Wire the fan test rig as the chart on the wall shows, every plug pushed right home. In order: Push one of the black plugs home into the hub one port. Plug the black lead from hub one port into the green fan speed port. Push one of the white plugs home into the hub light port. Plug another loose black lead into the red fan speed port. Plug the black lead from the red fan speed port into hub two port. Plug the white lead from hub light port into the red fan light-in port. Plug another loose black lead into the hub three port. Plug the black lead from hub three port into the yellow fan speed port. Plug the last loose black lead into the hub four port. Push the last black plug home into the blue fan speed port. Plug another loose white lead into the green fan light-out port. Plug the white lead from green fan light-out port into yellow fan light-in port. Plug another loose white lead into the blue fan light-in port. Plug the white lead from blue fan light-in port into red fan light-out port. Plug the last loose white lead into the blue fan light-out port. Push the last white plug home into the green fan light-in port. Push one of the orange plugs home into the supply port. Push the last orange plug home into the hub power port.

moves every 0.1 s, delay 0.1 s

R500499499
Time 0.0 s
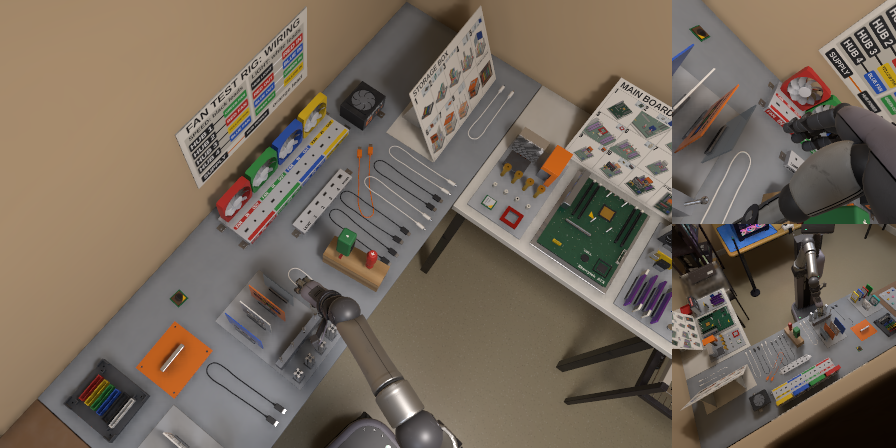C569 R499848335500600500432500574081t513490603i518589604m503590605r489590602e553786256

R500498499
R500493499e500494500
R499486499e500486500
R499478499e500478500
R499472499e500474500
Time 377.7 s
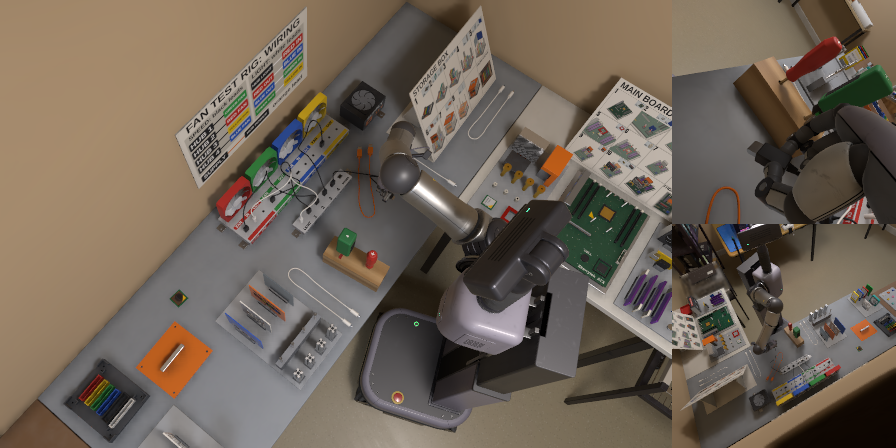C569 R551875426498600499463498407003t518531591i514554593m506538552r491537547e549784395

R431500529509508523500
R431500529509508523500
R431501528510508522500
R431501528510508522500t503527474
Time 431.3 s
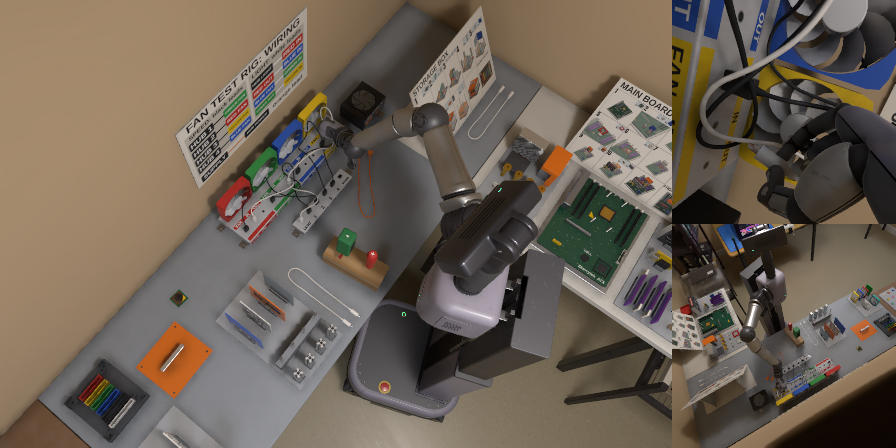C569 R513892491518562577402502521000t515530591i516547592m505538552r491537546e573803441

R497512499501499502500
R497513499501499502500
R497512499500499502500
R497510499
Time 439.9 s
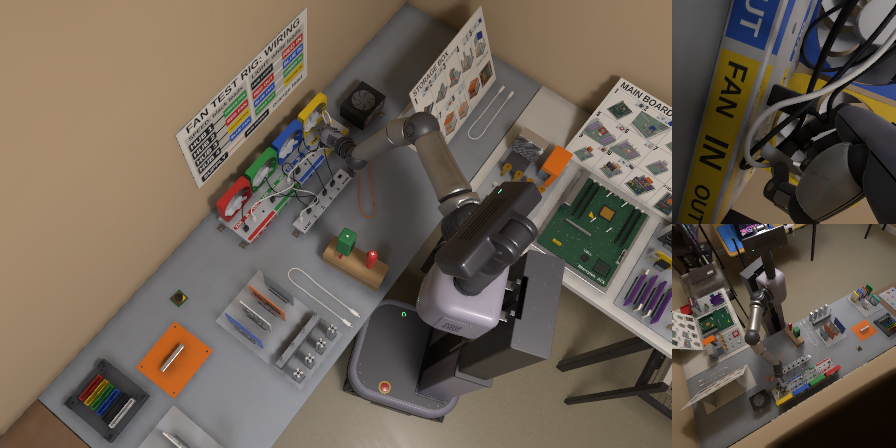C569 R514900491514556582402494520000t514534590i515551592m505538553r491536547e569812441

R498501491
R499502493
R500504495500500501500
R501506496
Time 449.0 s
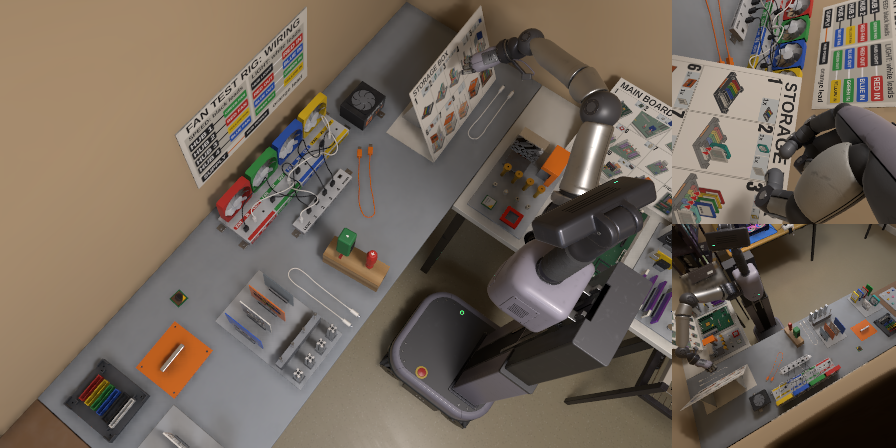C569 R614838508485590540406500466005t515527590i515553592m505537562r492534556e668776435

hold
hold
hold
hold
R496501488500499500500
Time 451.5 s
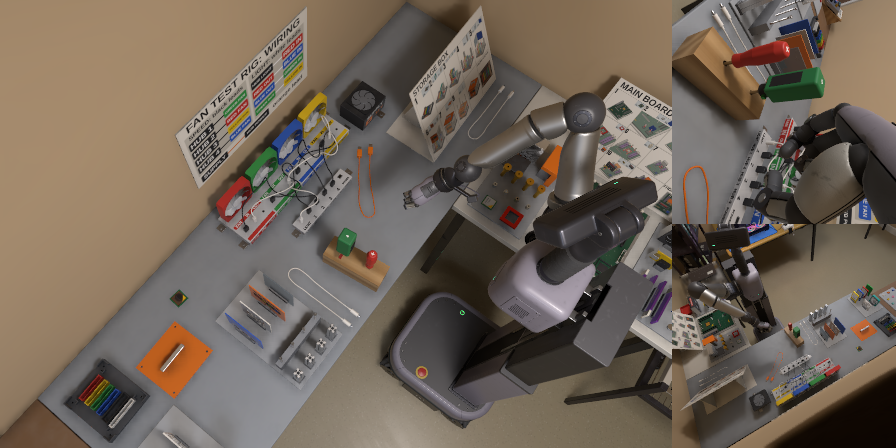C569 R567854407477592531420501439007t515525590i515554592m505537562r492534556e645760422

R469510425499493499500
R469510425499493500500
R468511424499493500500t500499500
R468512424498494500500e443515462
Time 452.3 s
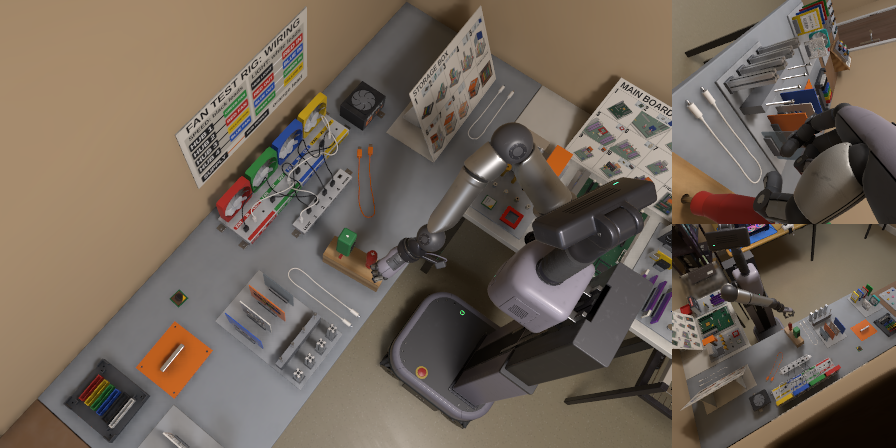C569 R545863359475593525430500428009t514524590i515554591m505537562r492534556e607769405

R480563464499494500500
R484566476499494500500
R488563483499495500500
R491552488500496500500
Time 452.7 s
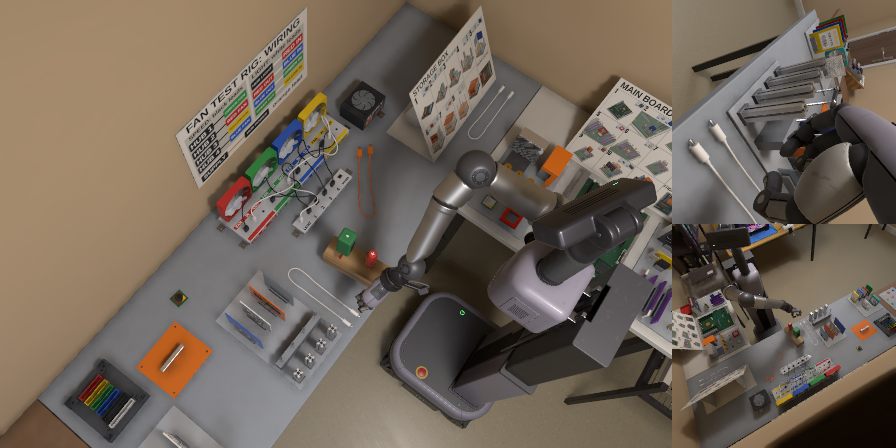C569 R537882345474594522436500423009t514524590i515554591m505537562r492534556e592788399

R494540490500497500500
R496524493
R498512497
hold
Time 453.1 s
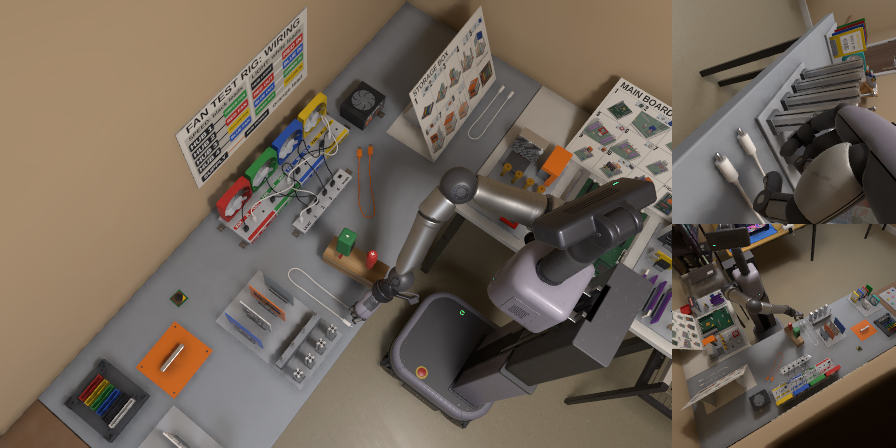C569 R534897341474594521439500421009t514524590i515554591m505537562r492534556e587802396

hold
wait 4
R500500501
hold
hold
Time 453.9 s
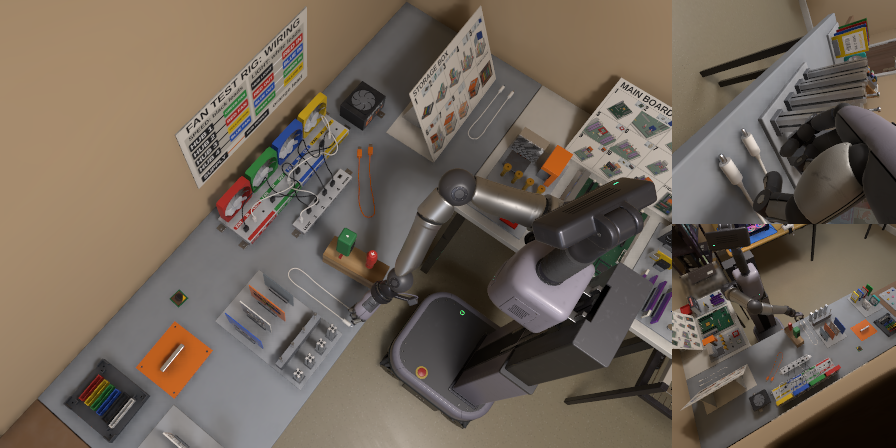C569 R534898341473594521439500421009t514524590i515554591m505537562r492534556e586803396

hold
R498507501499500501500
R496516502
R493525505498500502500e500531510
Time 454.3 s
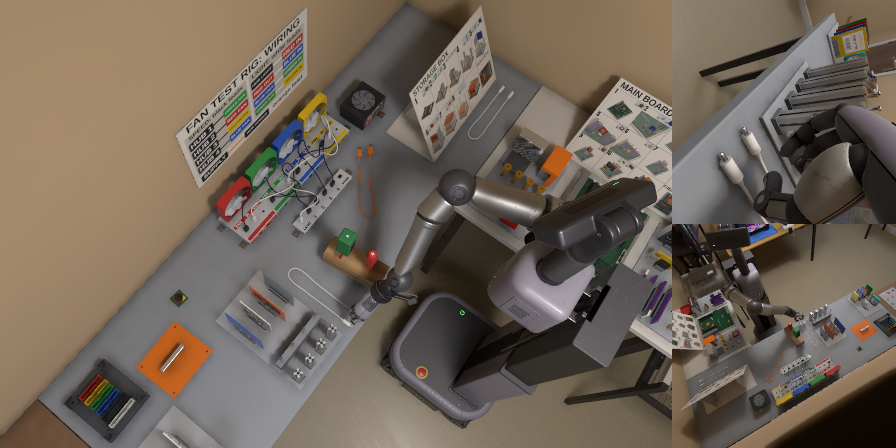C569 R533899341473594520439499421009t514524590i515554591m505537562r492534556e586804396

R492530506498500502500
R493530506
R495526504499500501500
R496519502
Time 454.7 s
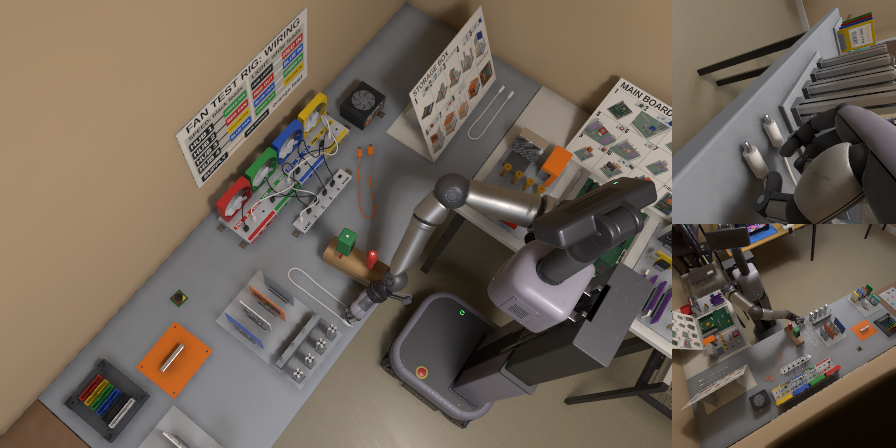C569 R531909343471594519439497421009t514524590i515554591m505537562r492534556e586814399

R498513501
hold
hold
hold
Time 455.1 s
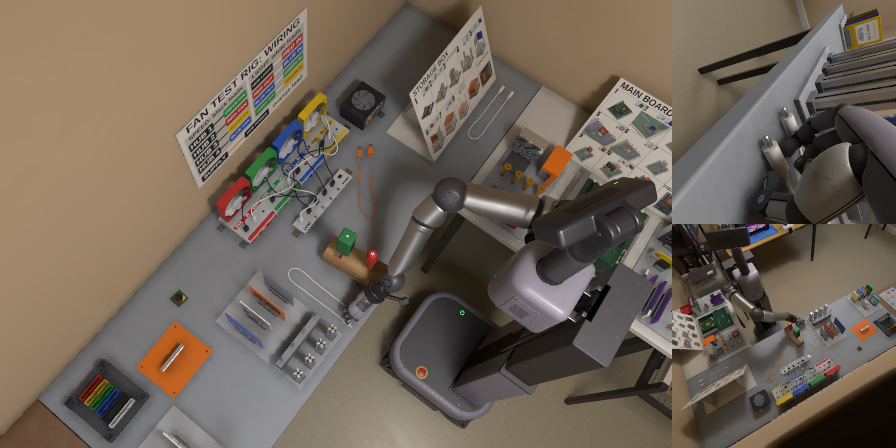C569 R530913344471594518439496421009t514524590i515554591m505537562r492534556e587820399

Rt500504500i500496500
Rt500505500
Ri500496500
Ri500496500
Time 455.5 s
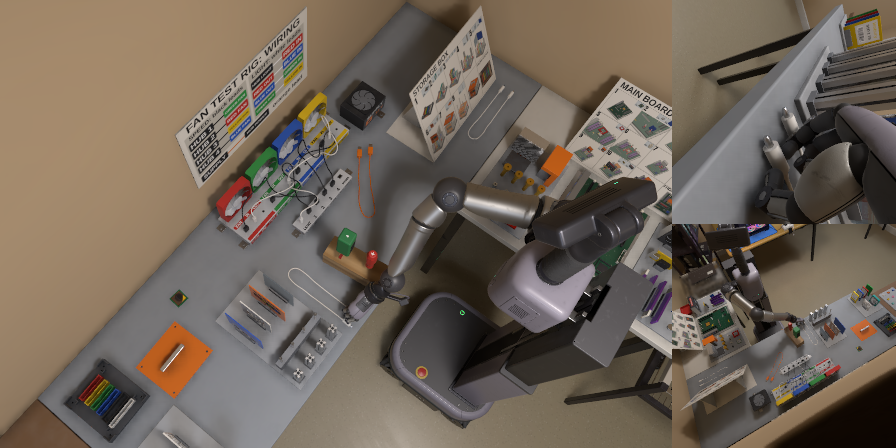C569 R530913344471594518439496421004t514528590i515551591m505537562r492534556e587820399

Ri500495500
Rt501509494i502489494m500500499r500500498
R500500500t503522484i505479483m500500497
Rt506529474i508475473r500500497
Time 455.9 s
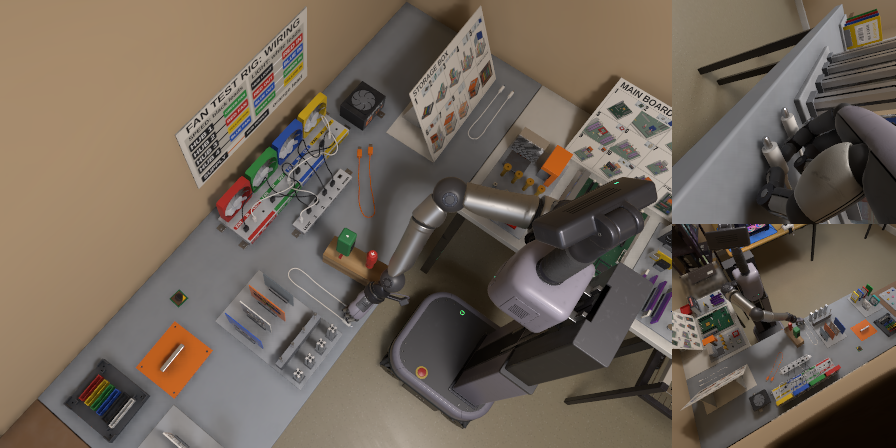C569 R530913344471594518439496421001t515529590i515548591m505536562r492534555e587820399

Rt505528476i507475474m500500497
Rt506529477i508473474m500500497r500500498
Rt505527479r500500498
Rm500500497r500500498
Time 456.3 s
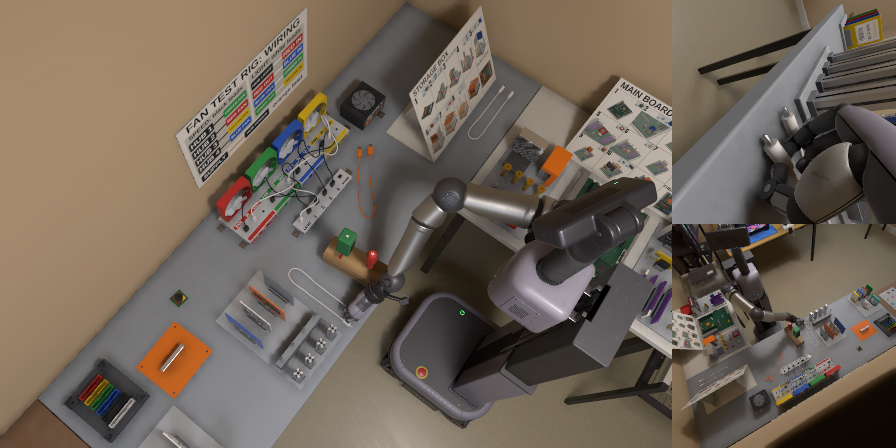C569 R530913344471594518439496421000t515532588i515549590m505537558r492534552e587820399

hold
R500500499i508471473m500500497r500500498
hold
R500501499
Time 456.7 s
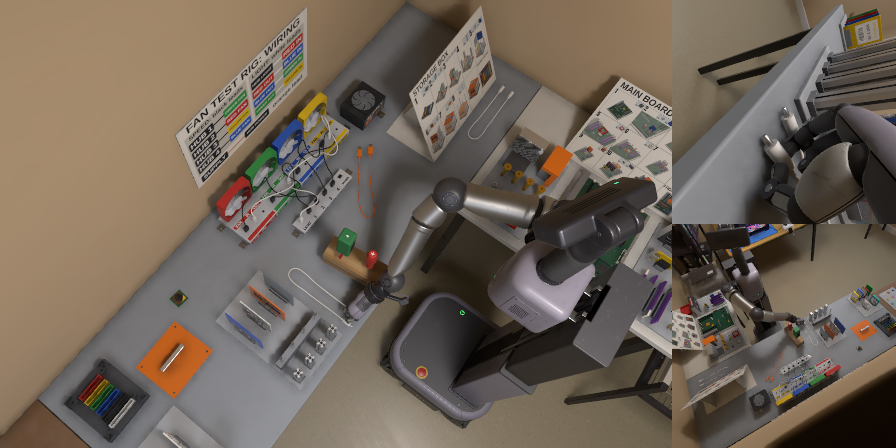C569 R530913344471594518439496421000t514533588i515550590m505537555r492534550e587820399

Rm500501499r500501498
hold
hold
hold
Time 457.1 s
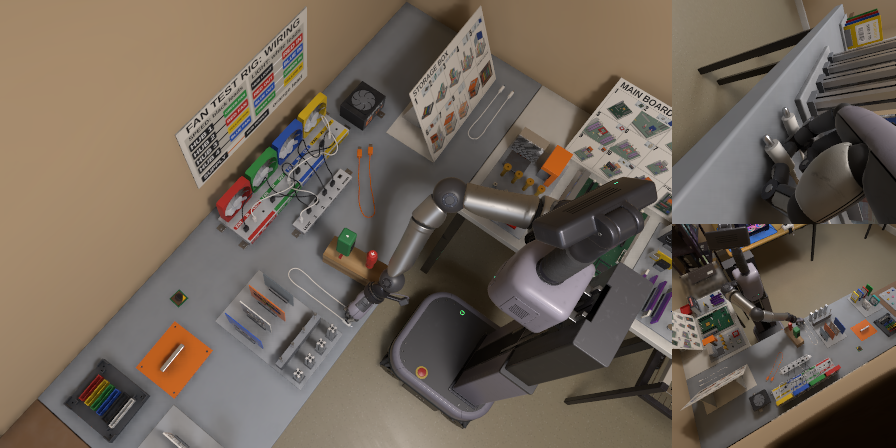C569 R530913344471594518439496421000t514533588i515550590m505537553r492535548e587820398

Rm500500499r500501499
R501494500
R501481500501499501500e500484504
R500468500501498502500e500473506
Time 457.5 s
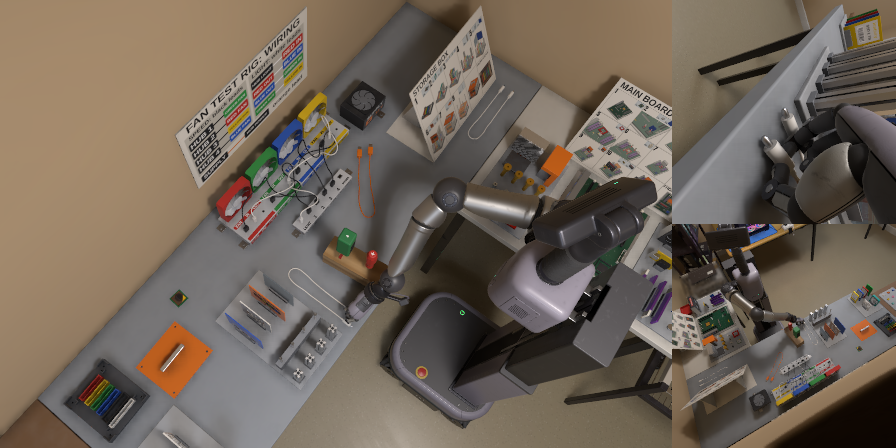C569 R530913344471594518439496421000t514533588i515550590m505538553r492536547e587820398

R500459500502498502500
R501456499502497503500
R501455499503496504500
R501448500504495506500e507454500
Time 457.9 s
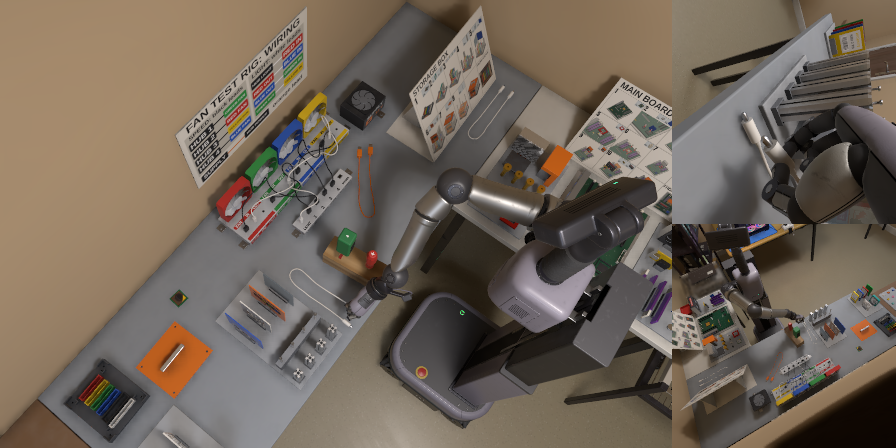C569 R530899344468593519441496419000t514533588i515550590m505538552r492536547e587809400

R501435500505494507500e513443500
R501423500506493509500e520434498
R502415499506492511500e527430496
R502412499505491512500e534432497
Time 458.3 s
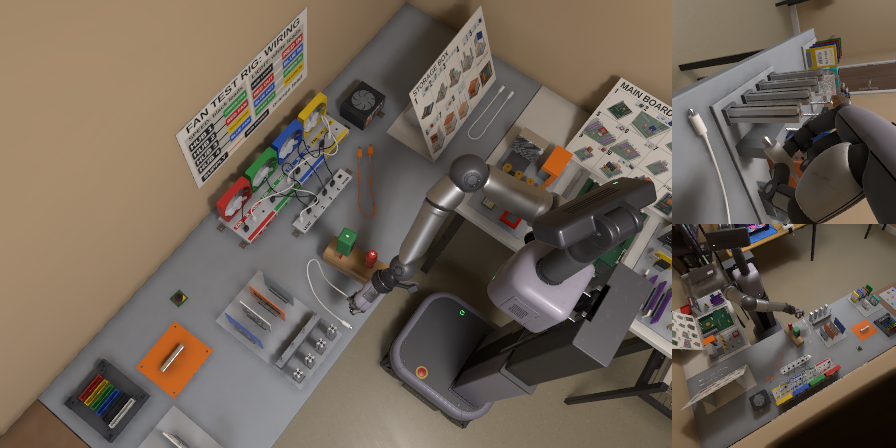C569 R530881344460589522447497416000t514533588i515550590m505538552r492536547e590791400

R502411499504491514500e539438500
R502411500503490516500e542446504
R502411500502489518500e544455510
R502411501501489519500e544465516
